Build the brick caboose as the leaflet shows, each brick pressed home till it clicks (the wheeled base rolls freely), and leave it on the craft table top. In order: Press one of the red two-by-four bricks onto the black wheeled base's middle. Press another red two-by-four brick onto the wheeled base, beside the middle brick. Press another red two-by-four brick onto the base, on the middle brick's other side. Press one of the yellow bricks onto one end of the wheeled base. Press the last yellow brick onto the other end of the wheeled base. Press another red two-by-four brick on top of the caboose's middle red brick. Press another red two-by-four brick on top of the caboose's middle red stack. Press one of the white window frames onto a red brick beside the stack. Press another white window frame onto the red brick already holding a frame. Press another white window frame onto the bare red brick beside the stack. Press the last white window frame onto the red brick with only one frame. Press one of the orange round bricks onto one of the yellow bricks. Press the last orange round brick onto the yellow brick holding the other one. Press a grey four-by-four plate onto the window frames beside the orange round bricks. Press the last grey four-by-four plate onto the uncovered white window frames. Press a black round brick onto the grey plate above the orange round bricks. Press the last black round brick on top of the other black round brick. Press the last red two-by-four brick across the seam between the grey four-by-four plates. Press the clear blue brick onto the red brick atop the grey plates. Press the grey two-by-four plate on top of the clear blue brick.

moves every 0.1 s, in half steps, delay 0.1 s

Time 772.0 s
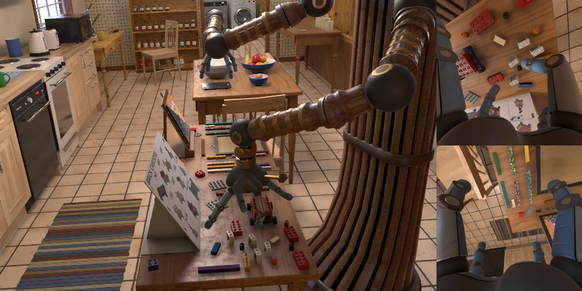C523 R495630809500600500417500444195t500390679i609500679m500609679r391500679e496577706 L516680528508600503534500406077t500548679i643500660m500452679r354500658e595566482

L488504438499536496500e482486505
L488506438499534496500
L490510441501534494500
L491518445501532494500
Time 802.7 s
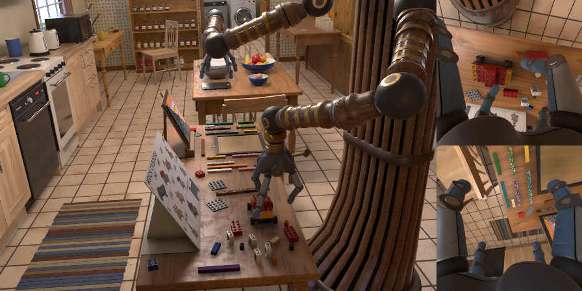C523 R495630809500600500417500444195t500390679i609500679m500609679r391500679e496577706 L541680559504600506582500442077t500548679i642500661m500452679r358500661e601572481

L525500470498534501500r495500496
L525502473498534501500r497500497e502470489
L525504473497534502500e500470490
L525508473497534502500e503474490
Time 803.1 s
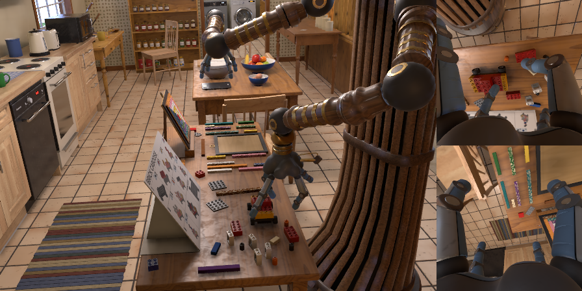C523 R495630809500600500417500444195t500390679i609500679m500609679r391500679e496577706 L547680552504600503561500420077t500548679i642500661m500452679r356500659e604564477

L522514472500534503500r497500497e504478492
L519518472500534503500e504486495
L514522475500534503500e499490498
L511526478500534503500
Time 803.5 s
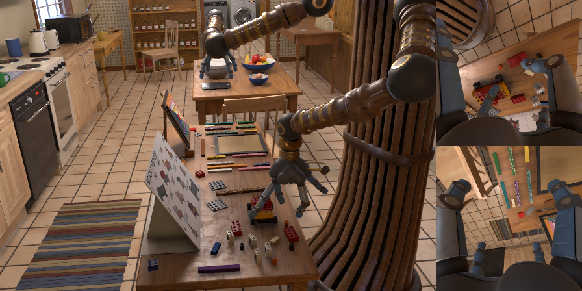C523 R495630809500600500417500444195t500390679i609500679m500609679r391500679e496577706 L551684546502600501537501407077t500548679i642500661m500452679r356500660e605560475

L507526478500532503500
L503522480500530503500
L503516483498524501500
L501512484498518501500
